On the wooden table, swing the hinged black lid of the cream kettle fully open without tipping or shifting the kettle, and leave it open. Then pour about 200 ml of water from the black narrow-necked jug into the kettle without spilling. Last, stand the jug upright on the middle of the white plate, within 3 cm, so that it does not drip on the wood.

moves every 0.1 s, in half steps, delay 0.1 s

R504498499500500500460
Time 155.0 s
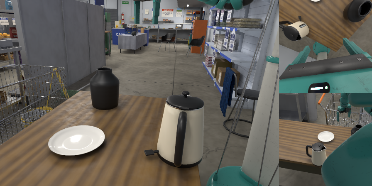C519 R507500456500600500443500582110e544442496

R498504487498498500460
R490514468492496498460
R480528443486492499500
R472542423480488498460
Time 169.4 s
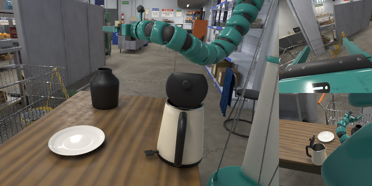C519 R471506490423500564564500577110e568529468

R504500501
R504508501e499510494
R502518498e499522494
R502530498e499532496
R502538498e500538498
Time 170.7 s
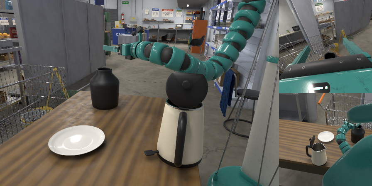C519 R471527490424500564564500576110e568549467

R502538500e498540502
R504534499e496538499
R504536499e498540500
R502538498e498540500
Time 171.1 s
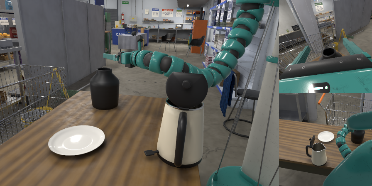C519 R471536490424500564564500576110e568558467

R502538500e498540500
R502538500e498540500
R504538501e498542500
R502540498e498544500
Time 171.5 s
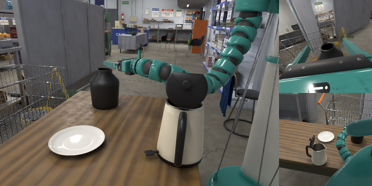C519 R471544490423500564564500577110e568566467

R502542498e498544500
R502536498e496540499
R504526501e496534499
R504514501e496522499
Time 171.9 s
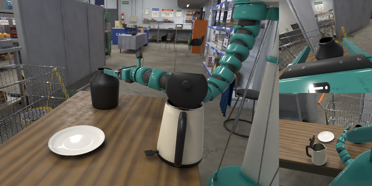C519 R471554490424500564564500576110e568576467

hold
hold
hold
hold
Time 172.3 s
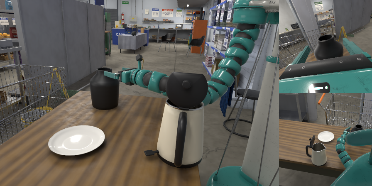C519 R471556490424500564564500576110e568578467

R483504515
R464510530
R454510538
R456508536500500500500
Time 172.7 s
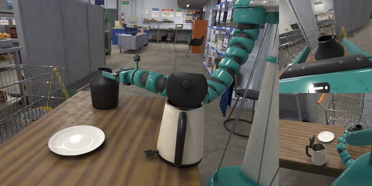C519 R467557493424500565565500576110e565578469

R458502539
R458502537
R465500532
R475498522
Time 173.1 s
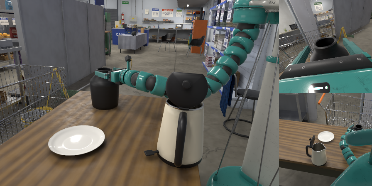C519 R458558501424499565565500576110e557575474

R490498510
hold
R502498500
hold
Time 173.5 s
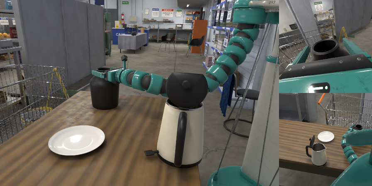C519 R454559504424500565565500576110e555574476

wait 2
R502498498500500500460
R502498498500500500460
R502498500500500500460
hold
R504496501500500500460
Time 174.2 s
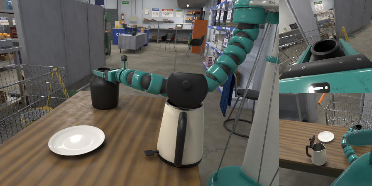C519 R454559504424500565565500576080e555574477

R504496501500500500490
R504496501500500502490
R504496501500500502490
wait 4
R504490499
R504480499
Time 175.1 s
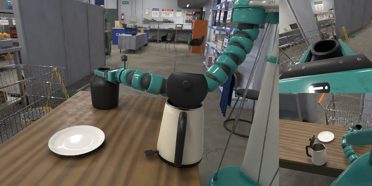C519 R454559504424500564564500576080e555574477

R504468499
R504454499
R514452492
R525452485
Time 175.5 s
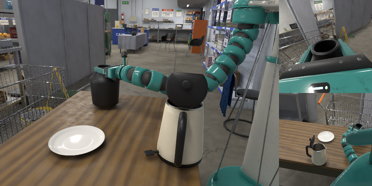C519 R454554504424501565565500576080e554573476

R538458473502498502500
R548464464502496502500
R555470460502496502500
R557478458502496502500
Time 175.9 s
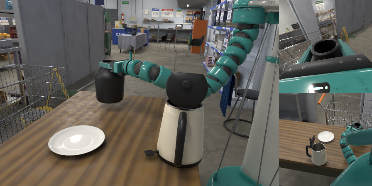C519 R463547498422501563563500578080e559572473

R557480460502496502500
R555480458502496502500
R557480458501494504500e544512472
R559482458501494504500
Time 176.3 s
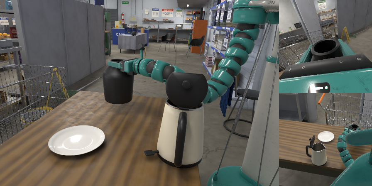C519 R474544489420501560560500580080e568574468

R559486460502494502500
R557482458502494502500
R557484458502494502500
R559484460501494504500
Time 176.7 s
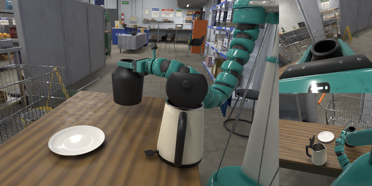C519 R486542481417501555555499583080e578577462

R561486461501494504500
R561486461502494502500
R561486461502492502500
R561484461501492504500
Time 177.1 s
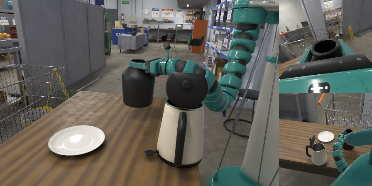C519 R499541473414501551551500586080e588579458

R561484461501492504500e552506482
R561486461502492502500
R561486461502492502500
R562486463502492502500
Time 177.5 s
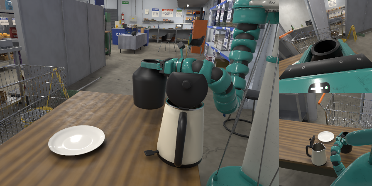C519 R511539465411501545545500589080e600579455

R562486463502490502500
R562486463499490504500
R562486463499490504500
R564486464502490502500
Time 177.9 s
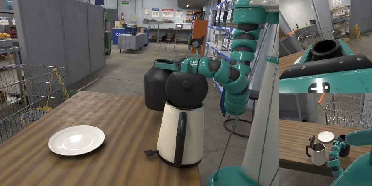C519 R524538457408501539539500592080e610580452

R564488464502490502500e554506492
R564488465501490504500e554506494
R557488466501490504500e547506499
R550488471502490502500e540504502
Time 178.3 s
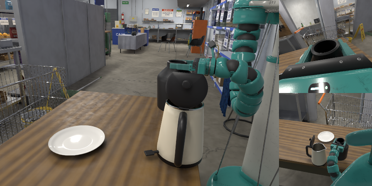C519 R535537451405501532532500595080e622581451

R543490476502492502500e532504502
R536490481501494504500e526506501
R527490485501496504500
R518492489500496502500
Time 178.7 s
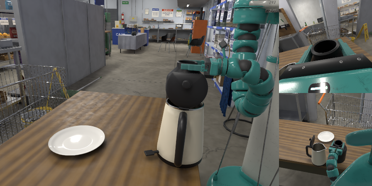C519 R544536446404501527527500596080e629581451

R511492494500498502500
hold
hold
hold
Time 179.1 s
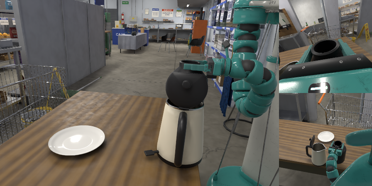C519 R547536445403500525525500597080e631581451

R500486488508500502500
R497476473515500499500
R492470458521498496500
R490468445528498493500
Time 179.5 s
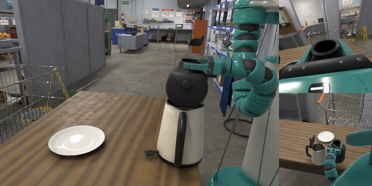C519 R546533441403500526526493596080e630580448

R489466441532498494500
R487468440534498492500
R487474442536498493500
R488478445536498493500
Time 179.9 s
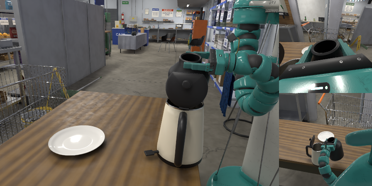C519 R543529430403500526525472593080e627573438

R491488451538496491500
R492494456536496491500
R493498460534498492500
R493500460534498492500
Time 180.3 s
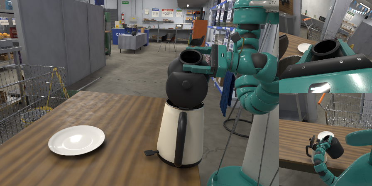C519 R540526419403499526522444580080e625569431

R493504462534496490500
R493508464536496491500
R494512468536498491500
R496514471536498491500
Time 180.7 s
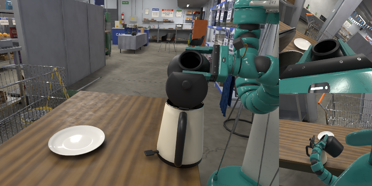C519 R538527412403499525517424562080e624567428

R495514473536498491500
R495516475538498491500
R496516479536498493500
R498514481532498492500
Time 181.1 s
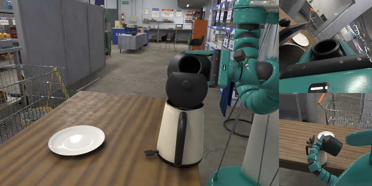C519 R537531406403499525511409541080e623567426

R498512481526498493500
R497508483523500494500
R497508485522500494500
R498508487517498495500
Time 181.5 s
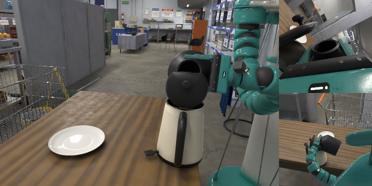C519 R536534403403499525507403524080e622567424

R500506490515498497500
R502504492513500496500
R501502496509500498500
R500500498507500497500
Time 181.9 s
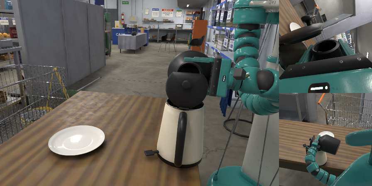C519 R536535401403499525505401515080e622567424

hold
R502498500
hold
hold
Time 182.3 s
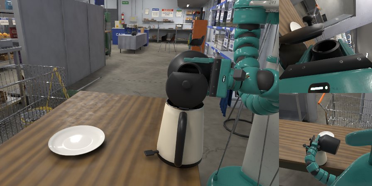C519 R535535400403499525504401514080e622567423

hold
hold
hold
hold
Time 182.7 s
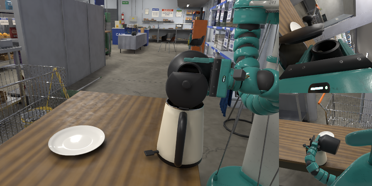C519 R535535400403499525504401514080e622567423

R503500496507500497500
R501502494509500498500
R501502496509500498500
hold
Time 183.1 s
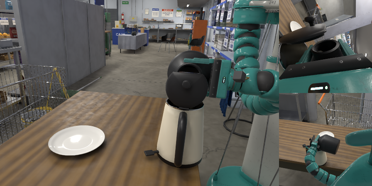C519 R535536400403499525504401511080e622567423

hold
hold
hold
hold
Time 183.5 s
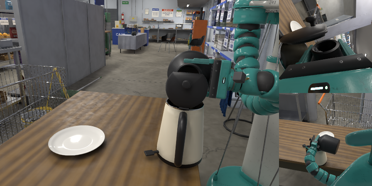C519 R535536400403499525503401510080e622567423

hold
hold
hold
R502500498506500499500
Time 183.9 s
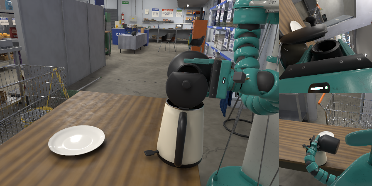C519 R535536400403499525503401510080e622567423

R501502496509500498500
R501502496509500498500
hold
hold
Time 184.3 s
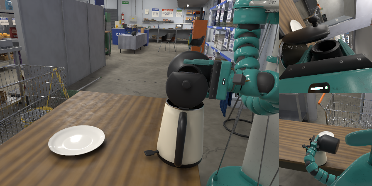C519 R535537399403499525503400507080e621567423

hold
hold
hold
hold
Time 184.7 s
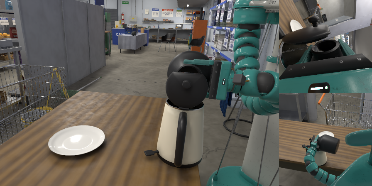C519 R535537399403499525503400507080e621567423

hold
R502500498506498499500
R501502496509498498500
R501504496509500496500
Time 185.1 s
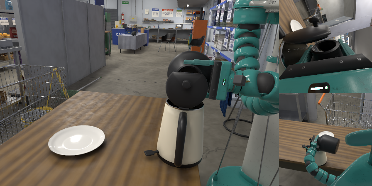C519 R535537399403499524502400506080e622567423

R501504496509500498500
R501504496511500498500
R501504496511500498500
R500504498509500498500
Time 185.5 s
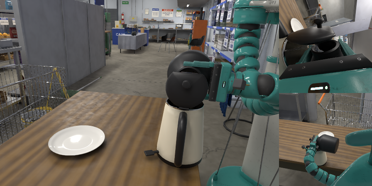C519 R535538397403499524501400500080e621567423

R500504498509500498500
hold
hold
hold
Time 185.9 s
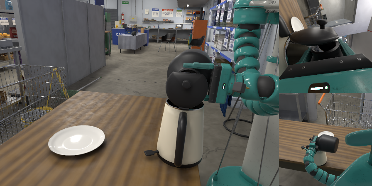C519 R535539397403499524500400496080e621567422

hold
hold
hold
hold
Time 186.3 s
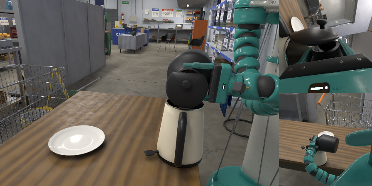C519 R535539397403499524500400496080e621567422

hold
hold
hold
hold
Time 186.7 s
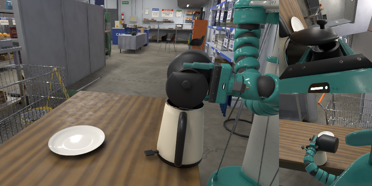C519 R535539397403499524500400496080e621567422

hold
hold
hold
hold
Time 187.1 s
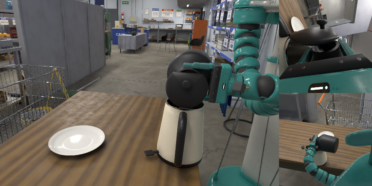C519 R535539397403499524500400496080e621567422

hold
hold
hold
hold
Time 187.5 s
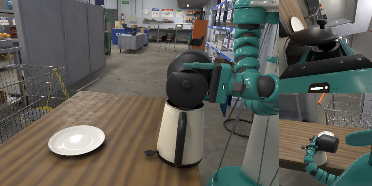C519 R535539397403499524500400496080e621567422

hold
R503494507494500501500
R506488513485500503500
R506482520477500506500
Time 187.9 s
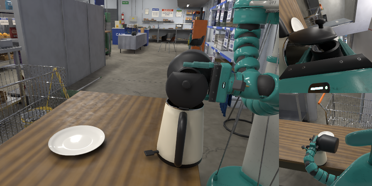C519 R535538397403499524500400499080e621567422

R508478524470502508500
R509476528466502508500
R509478528466500510500e511498506
R509478526466500510500
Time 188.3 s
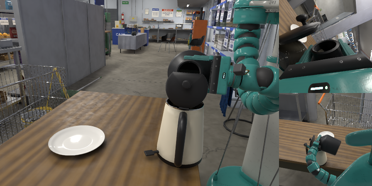C519 R536534403403500524506403525080e622567424

R510480524468502510500
R508480524466502510500
R508480524466500510500
R508480524466500510500
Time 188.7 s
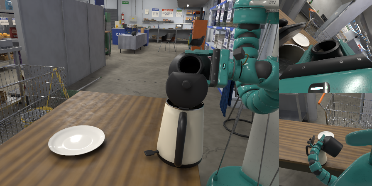C519 R537530409403500525512415551080e624567426

R509480526467500512500
R511482529465500512500
R510486531465500512500
R510488532465500512500
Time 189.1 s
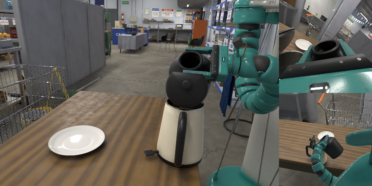C519 R539527415403500524518432571080e625567429

R510490534463500511500
R511492539463502511500
R514496543465502512500
R517502550465500512500
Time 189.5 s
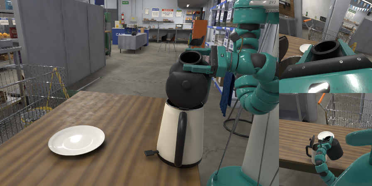C519 R541527423403500524522455587080e626569433

R517508558466502510500
R518514563468502510500
R516516562469502510500e514530543
R506516552474502507500
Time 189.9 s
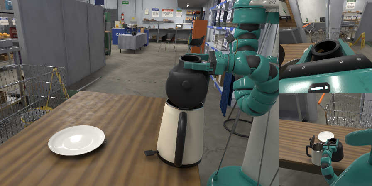C519 R544530433403500523523480595080e628575441

R490510539478500506500
R464496517485496505500
R445488498491494504500
R437486490495492503500
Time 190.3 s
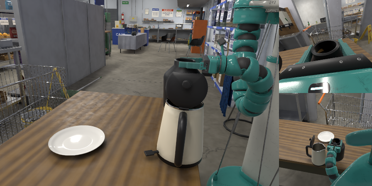C519 R539533441402500522522498598080e627579448

R436484485498490502500
R436482484500488500500
R436482482502488500500
R437484480502488500500e461478490
